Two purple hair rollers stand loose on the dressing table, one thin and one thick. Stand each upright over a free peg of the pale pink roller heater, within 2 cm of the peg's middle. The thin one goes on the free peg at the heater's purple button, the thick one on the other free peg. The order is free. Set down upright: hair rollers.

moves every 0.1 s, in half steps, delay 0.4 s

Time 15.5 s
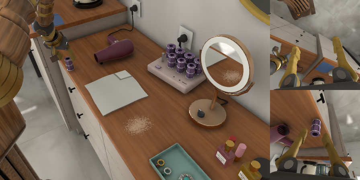C543 R418639458507592540401500517047e443528394 L352588433500600500402500522100e278524410

R500498494500500500460
R500498494500500500460
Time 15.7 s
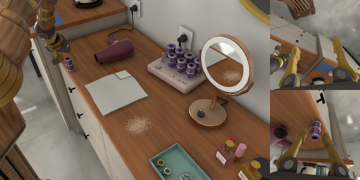C543 R418642459507592540401500517047e443531395 L352588433500600500402500522100e278524410

R500498494500500500460
R498498493500500500467
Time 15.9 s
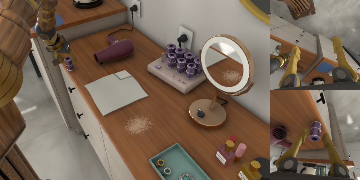C543 R418643459507592540401500517047e442532396 L352588433500600500402500522100e278524410

hold
hold
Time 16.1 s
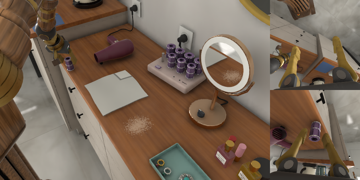C543 R418643459507592540401500517046e442532396 L352588433500600500402500522100e278524410

hold
hold
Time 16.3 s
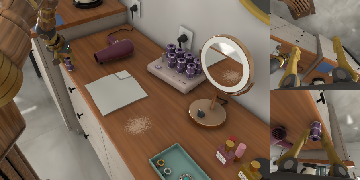C543 R418643459507592539401500517032e443532396 L352588433500600500402500522100e278524410

hold
R502476492
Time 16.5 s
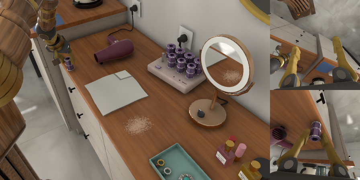C543 R418643459506592539401500517031e443532396 L352588433500600500402500522100e278524410

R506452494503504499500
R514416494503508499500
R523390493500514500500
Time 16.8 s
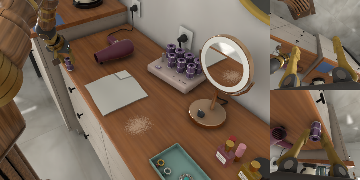C543 R418643459506592539401500517031e443532396 L352588433500600500402500522100e278524410

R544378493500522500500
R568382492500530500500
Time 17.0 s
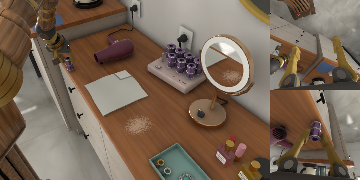C543 R418641459506592539401500517031e443532395 L352588433500600500402500522100e278524410

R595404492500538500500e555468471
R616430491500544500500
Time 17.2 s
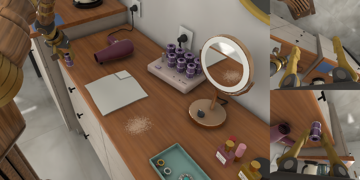C543 R419637459507591540402500518032e444527394 L352588433500600500402500522100e278524410

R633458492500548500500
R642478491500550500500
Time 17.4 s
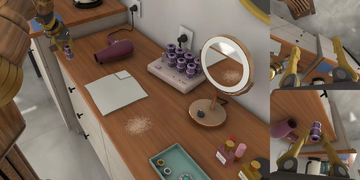C543 R423625459510591539403500525033e447521391 L352588433500600500402500522100e278524410

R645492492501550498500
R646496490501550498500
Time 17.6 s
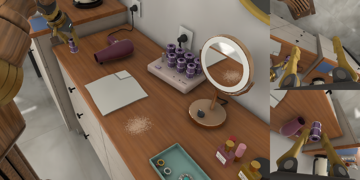C543 R431617459514591538406499535033e451515387 L352588433500600500402500522100e278524410

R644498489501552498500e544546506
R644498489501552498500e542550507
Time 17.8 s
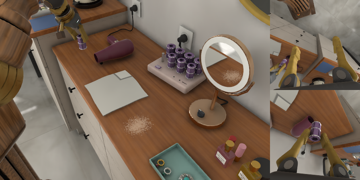C543 R442614458518592536412499547033e456512384 L352588433500600500402500522100e278524410

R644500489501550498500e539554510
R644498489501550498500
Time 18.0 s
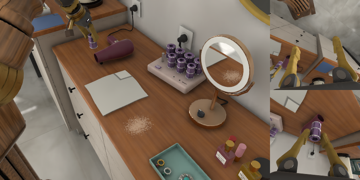C543 R453613458523592533419499559032e461512382 L352588433500600500402500522100e278524410

R644498489501550498500
R645498487501550498500
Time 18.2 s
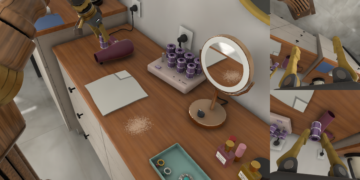C543 R465613457528592529429500570031e465513381 L352588433500600500402500522100e278524410

R645498487501550498500
R643498487501548498500
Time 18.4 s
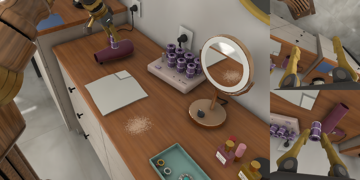C543 R477614457532592525439500580031e469515380 L352588433500600500402500522100e278524410

R636498487501542498500
R626502486501534498500
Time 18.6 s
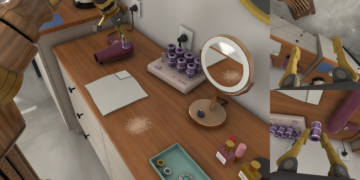C543 R489614457535592520451500587031e473517379 L352588433500600500402500522100e278524410

R603502487501526498500
R578502487501516498500
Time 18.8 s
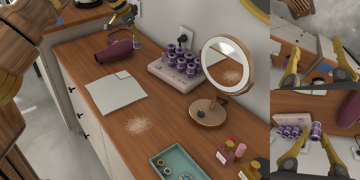C543 R500614456538592514464500593031e476521379 L352588433500600500402500522100e278524410

R548498488501510498500
R526498490
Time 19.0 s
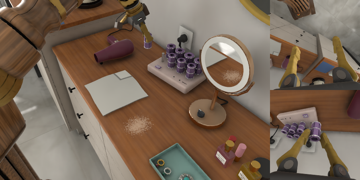C543 R509614456539592511473500596031e479526379 L352588433500600500402500522100e278524410

hold
hold
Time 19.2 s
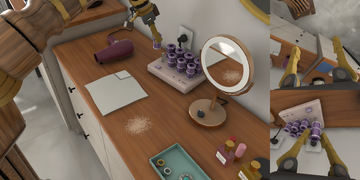C543 R520615455539592507482500598031e482531379 L352588433500600500402500522100e278524410

hold
R497494491
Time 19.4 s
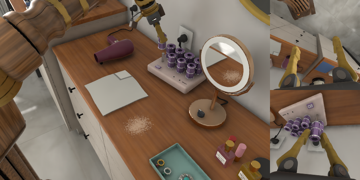C543 R524615455540592506485500599031e482534379 L352588433500600500402500522100e278524410

hold
hold
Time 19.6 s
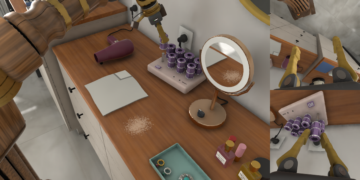C543 R525615455540592506485500599031e483535380 L352588433500600500402500522100e278524410

hold
R497510491
R497526491
R497536489
R497538489
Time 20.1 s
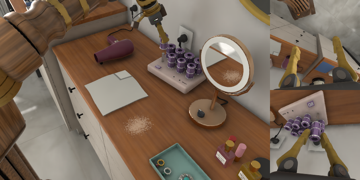C543 R525615455540592506485500599031e483535380 L352588433500600500402500522100e278524410

R497540489
R495546490
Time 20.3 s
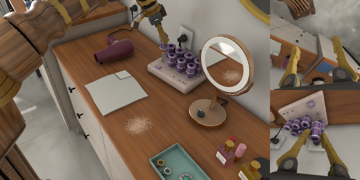C543 R525615455540591506485500599031e483535380 L352588433500600500402500522100e278524410

R495552490
R495552488
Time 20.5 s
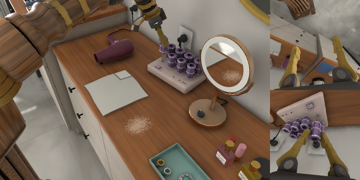C543 R526619455540592505485501599031e482538380 L352588433500600500402500522100e278524410

R495540488
R495524488
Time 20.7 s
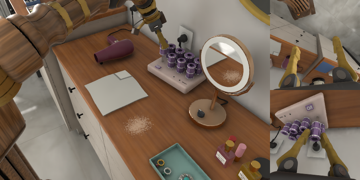C543 R526623455540592505485500599031e482540381 L352588433500600500402500522100e278524410

hold
R494500487
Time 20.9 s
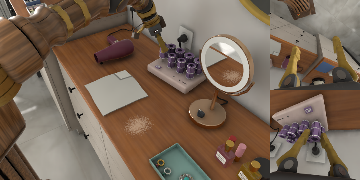C543 R526628455540592505485501599031e482543382 L352588433500600500402500522100e278524410

hold
hold
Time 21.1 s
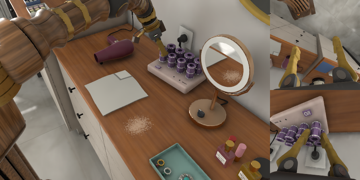C543 R526632455540592505485501599031e481546383 L352588433500600500402500522100e278524410

hold
hold
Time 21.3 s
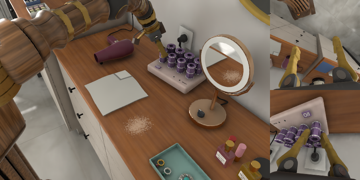C543 R526633455540591506485500599031e481548383 L352588433500600500402500522100e278524410

R492494485
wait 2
R492496487
hold
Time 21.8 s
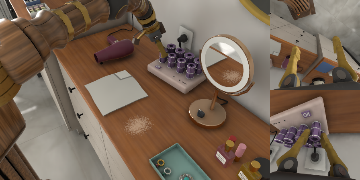C543 R526633455540591506485500599031e481548383 L352588433500600500402500522100e278524410

hold
R494496487500500500510
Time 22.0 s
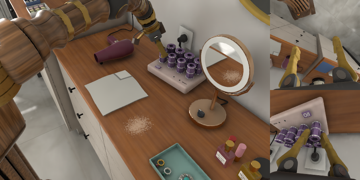C543 R525633455540591506485500599031e481547383 L352588433500600500402500522100e278524410

R494496487500500500509
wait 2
R495482488
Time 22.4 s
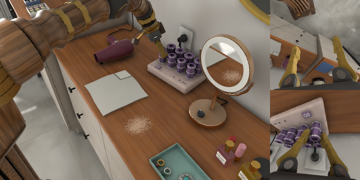C543 R525633455540591506485500599031e481547383 L352588433500600500402500522100e278524410

R495460488
R494430486501498498540e484488512
